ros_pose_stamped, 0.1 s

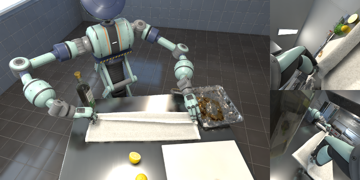R 474 -324 50, 6 20 -98, 30 93 21, 0, tips 19 37 125, 22 52 126, 5 47 126, -13 47 122. L 766 160 55, 67 -6 -74, -64 47 -61, 0, tips 15 -41 124, 21 -55 126, 6 -42 123, -13 -47 121. Camera 1081 -341 842, -62 30 -72, 48 87 -5
right_pose: {position: {x: 0.4738, y: -0.3243, z: 0.0495}, orientation: {x: 0.152, y: 0.983, z: 0.104, w: 0.015}}
right_gripper: {position: 0.0000}
right_thumb: {thumb_x: 0.0191, thumb_y: 0.0366, thumb_z: 0.1246}
right_index: {index_x: 0.0221, index_y: 0.0524, index_z: 0.1263}
right_middle: {middle_x: 0.0047, middle_y: 0.0474, middle_z: 0.1258}
right_ring: {ring_x: -0.0126, ring_y: 0.0469, ring_z: 0.1216}
left_pose: {position: {x: 0.7661, y: 0.1596, z: 0.0555}, orientation: {x: -0.470, y: 0.807, z: -0.205, w: 0.293}}
left_gripper: {position: 0.0000}
left_thumb: {thumb_x: 0.0150, thumb_y: -0.0407, thumb_z: 0.1243}
left_index: {index_x: 0.0209, index_y: -0.0553, index_z: 0.1259}
left_middle: {middle_x: 0.0059, middle_y: -0.0420, middle_z: 0.1227}
left_ring: {ring_x: -0.0125, ring_y: -0.0470, ring_z: 0.1212}

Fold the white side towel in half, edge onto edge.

right_pose: {position: {x: 0.4644, y: -0.3211, z: 0.0401}, orientation: {x: 0.152, y: 0.983, z: 0.102, w: 0.013}}
right_thumb: {thumb_x: 0.0196, thumb_y: 0.0705, thumb_z: 0.1075}
right_index: {index_x: 0.0181, index_y: 0.0275, index_z: 0.1144}
right_middle: {middle_x: 0.0050, middle_y: 0.0368, middle_z: 0.1195}
right_ring: {ring_x: -0.0125, ring_y: 0.0474, ring_z: 0.1219}
left_pose: {position: {x: 0.7596, y: 0.1643, z: 0.0449}, orientation: {x: -0.471, y: 0.804, z: -0.214, w: 0.294}}
left_thumb: {thumb_x: 0.0197, thumb_y: -0.0737, thumb_z: 0.1071}
left_index: {index_x: 0.0192, index_y: -0.0338, index_z: 0.1157}
left_middle: {middle_x: 0.0051, middle_y: -0.0375, middle_z: 0.1196}
left_ring: {ring_x: -0.0125, ring_y: -0.0472, ring_z: 0.1216}
